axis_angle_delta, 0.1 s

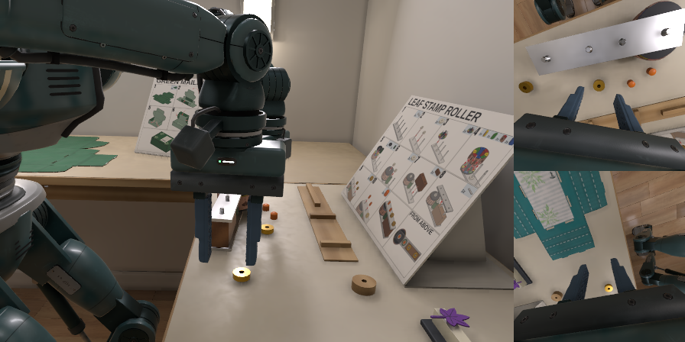R 400 -311 130, 0 0 -100, -99 11 0, 40. L 461 5 82, 0 -1 -100, 53 85 0, 52. Base. Camera 410 -676 328, 5 96 -28, 100 -4 3

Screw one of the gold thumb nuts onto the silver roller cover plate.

right position: 0.0 0.0 0.0
left position: 0.5 -0.2 -1.2; rotation: 0.00 0.00 1.00 7.5
base: 0.0 0.0 0.0
